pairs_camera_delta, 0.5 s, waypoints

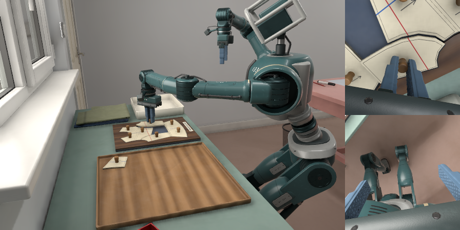R 250 -271 1454, 5 95 31, 29 -31 91, 110. L -105 23 1418, 4 95 32, -83 -14 53, 14. Base. Camera 495, -5 -95 -31

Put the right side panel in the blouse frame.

R: position x=+0 y=+0 z=+0 | L: position x=+0 y=+8 z=+4 grip=-14
